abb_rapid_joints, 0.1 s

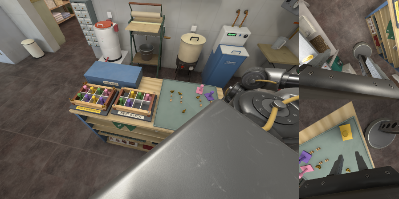R joints 87 116 -116 128 -67 -15 69, 137 -561 1017, 0 1 -100, -49 87 1, 37. L joints -15 134 20 108 -74 39 127, 414 480 1359, 0 0 -100, 0 -100 0, 110. Torso joints 919. Base. Head -36 53. Camera 110 -44 1606, 49 -36 -80, -59 -81 0
T_ROB_R: MoveAbsJ [87.4,116.0,-115.6,128.4,-66.7,-15.4,69.3], vmax, fine, tool0;
T_ROB_R: g_MoveTo 36.7;
T_ROB_L: MoveAbsJ [-15.0,133.8,19.8,107.9,-74.1,39.4,127.3], vmax, fine, tool0;
T_ROB_L: g_MoveTo 110.0;
Set_torso [918.6];
Set_base [0.0,0.0,0.0];
Set_head [-36.1,52.8];

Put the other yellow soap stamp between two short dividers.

T_ROB_R: MoveAbsJ [89.3,122.0,-122.6,121.8,-60.9,-16.2,57.1], vmax, fine, tool0;
T_ROB_L: MoveAbsJ [-15.3,134.2,20.0,107.5,-74.1,39.6,127.3], vmax, fine, tool0;
Set_torso [916.8];
